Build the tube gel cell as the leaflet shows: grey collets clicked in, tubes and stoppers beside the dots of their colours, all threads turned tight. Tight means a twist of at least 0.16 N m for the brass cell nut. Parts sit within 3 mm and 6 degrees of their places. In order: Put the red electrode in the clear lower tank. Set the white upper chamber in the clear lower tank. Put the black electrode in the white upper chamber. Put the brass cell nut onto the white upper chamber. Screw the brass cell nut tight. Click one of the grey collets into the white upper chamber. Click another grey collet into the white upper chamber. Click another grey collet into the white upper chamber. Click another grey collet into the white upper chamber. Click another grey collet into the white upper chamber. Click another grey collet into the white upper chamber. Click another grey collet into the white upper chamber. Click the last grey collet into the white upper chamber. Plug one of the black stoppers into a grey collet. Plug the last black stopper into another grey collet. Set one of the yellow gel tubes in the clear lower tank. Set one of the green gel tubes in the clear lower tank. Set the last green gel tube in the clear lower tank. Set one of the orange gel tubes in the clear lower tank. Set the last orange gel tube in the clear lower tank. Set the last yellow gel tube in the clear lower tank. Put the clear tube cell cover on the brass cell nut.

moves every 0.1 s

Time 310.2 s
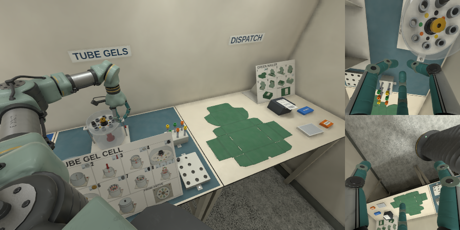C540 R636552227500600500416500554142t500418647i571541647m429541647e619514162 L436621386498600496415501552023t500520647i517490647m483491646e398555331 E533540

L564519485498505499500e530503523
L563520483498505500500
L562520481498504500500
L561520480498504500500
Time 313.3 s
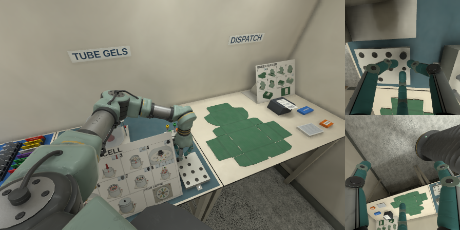C540 R636552227500600500416500554142t500418647i571541647m429541647e618514162 L511658357497599487427507568023t500520647i517490647m483491646e448575350 E533540

Le511478505
Le510478504
Le513477504
Le512480503
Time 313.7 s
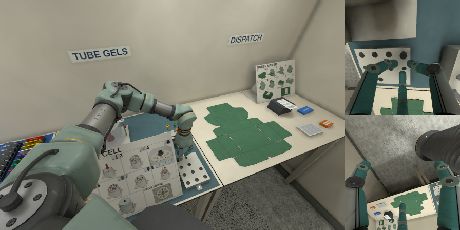C540 R636552227500600500416500554142t500418647i571541647m429541647e618514162 L511658357497599487427507568023t500520647i517490647m483491646e451567352 E533540

hold
hold
hold
hold
L494502498
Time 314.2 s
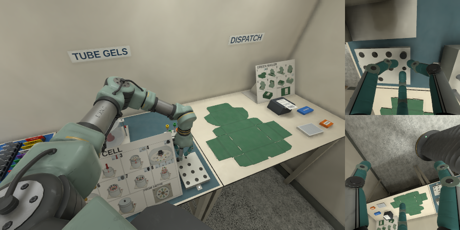C540 R636552227500600500416500554142t500418647i571541647m429541647e618514162 L511658357497599487427507568023t500520647i517490647m483491646e453564352 E533540

L490505497500500499500
L486510495
L485513495
L489514496
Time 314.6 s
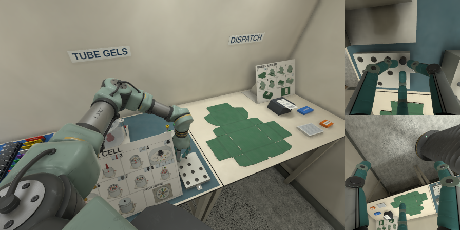C540 R636552227500600500416500554142t500418647i571541647m429541647e618514162 L509660356498599487427507568023t500520647i517490647m483491646e450566352 E533540

L493513498
hold
L499503499
Lm500500501
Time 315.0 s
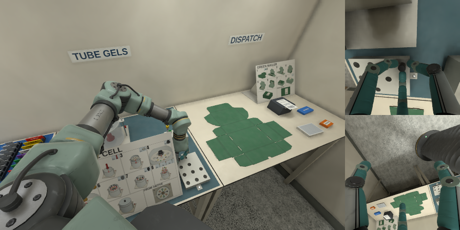C540 R636552227500600500416500554142t500418647i571541647m429541647e618514162 L507664356498599487427507568023t500520647i517490647m484491646e449568352 E533540

Lt500495500i496502500m503502501
hold
Lt500495500i495502500m504502500
Lt500500499i495503500m505503500
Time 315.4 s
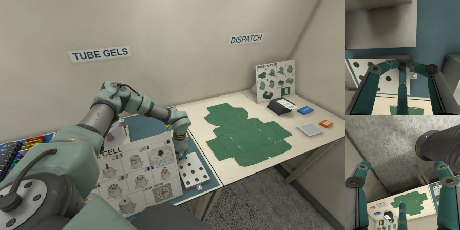C540 R636552227500600500416500554142t500418647i571541647m429541647e619514162 L507664356498599488427507568017t500517647i514492647m486492647e449568352 E533540

Lt500497498i497502498m504502498
Lt500494497i493504496m507504496
L498498499t500493497i491505494m509504495
L498493499t500493497i490505495
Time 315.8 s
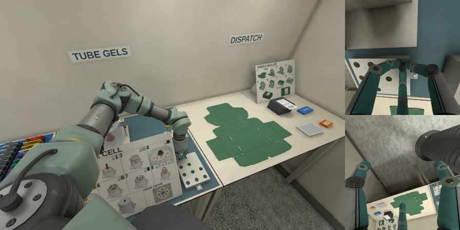C540 R636552227500600500416500554142t500418647i571541647m429541647e618514162 L507664356498599487427507568013t500515646i513493646m487493646e449568352 E533540

L498488499t500492497i490505495m510505495
L499485499m511505494
L502486500i490505494
L507488502
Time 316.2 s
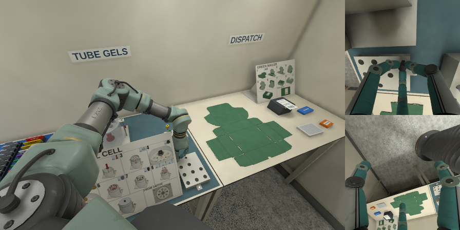C540 R636552227500600500416500554142t500418647i571541647m429541647e618514162 L507659356498599487427507568013t500514646i513493646m488493646e448565352 E533540

L509486504
L507480505
L497473509500504499500
L483470516500510498500
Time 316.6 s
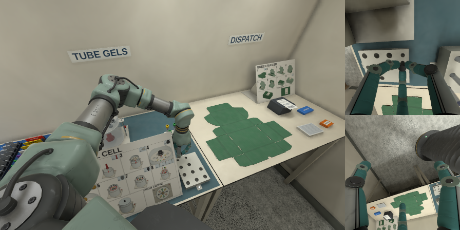C540 R636552227500600500416500554142t500418647i571541647m429541647e618514162 L509654357498599487427507568013t500514646i513493646m488493646e449562352 E533540

L470471524501516498500
L462474529501520498500
L459477532501522497500
L457479533501522497500
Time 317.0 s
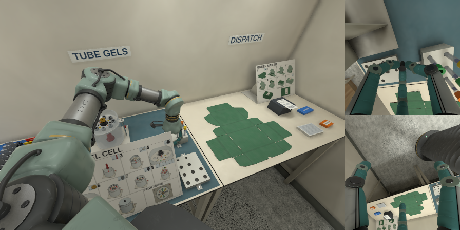C540 R636552227500600500416500554142t500418647i571541647m429541647e619514162 L497644368499599489446509584013t500514646i513493646m488493646e440555351 E533540

L457480532502523497500i489504495
L457481530502523498500
L456481528502523498500
L455481526501523498500
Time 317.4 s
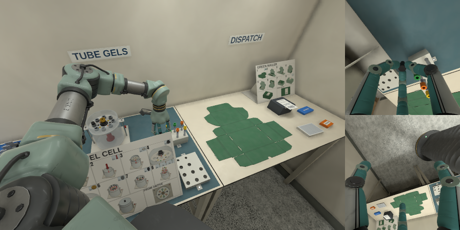C540 R636552227500600500416500554142t500418647i571541647m429541647e619514162 L482638379499600491471508595013t500514646i513492646m488493646e429551349 E533540

L454481524501523498500
L454481523502523498500e478489491
L453481521502523499500
L453481519502523499500e477494489
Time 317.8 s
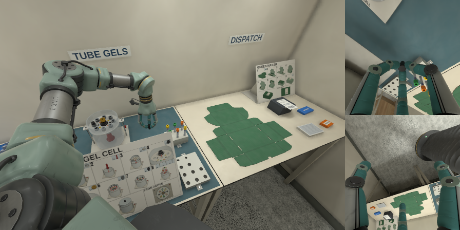C540 R636551227500600500416500554142t500418647i571541647m429541647e619514162 L466632387499600493498507600013t500514646i513492646m488493646e421548345 E533540

L452481517502523499500e476500489
L451481515502522499500
L450481513502522499500
L449481512501523499500
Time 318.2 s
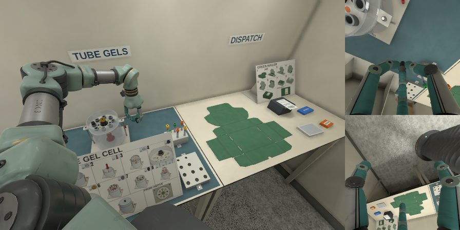C540 R636551227500600500416500554142t500418647i571541647m429541647e619514162 L452627391499600495521505598013t500514646i513492646m488493646e411547340 E533540

L449481510501523499500e478501486
L448481509502523499500e478503486
L448482507502523499500
L447483506502523500500
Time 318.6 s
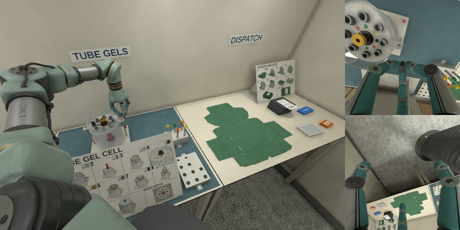C540 R636552227500600500416500554142t500418647i571541647m429541647e619514162 L432620395500600497549502587013t500514646i513492646m488493646e403548335 E533540

L451486505502522500500
L456492504502519500500
L466498502501515500500t500492496i490504496
L478503501501510500500
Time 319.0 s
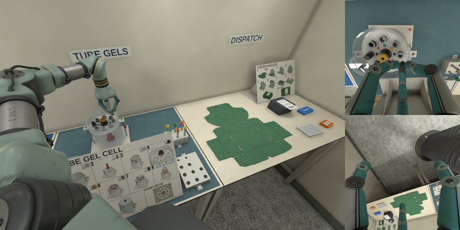C540 R636551227500600500416500554142t500418647i571541647m429541647e619514162 L418618397500600499567500575013t500514646i513492646m488493646e398548331 E533540

L489505500
hold
L499501499
hold
hold
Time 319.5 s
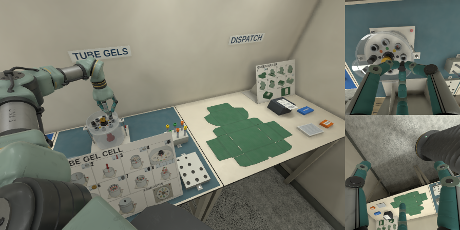C540 R636551227500600500416500554142t500418647i571541647m429541647e619514162 L416620397500600500569500573013t500514645i513492647m488493646e397549330 E533540

hold
hold
L501498498
hold
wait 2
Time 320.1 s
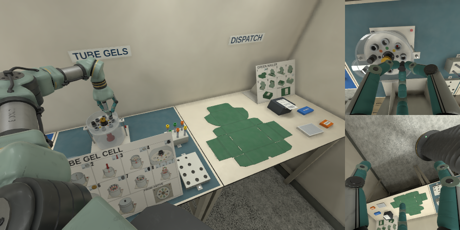C540 R636551227500600500416500554142t500418647i571541647m429541647e619514162 L416619397500600500569500573013t500514645i513492647m488493646e397549330 E533540

L501504498500500502500
L502510497501499503500
L503516497502498504500
L503517497502495504500
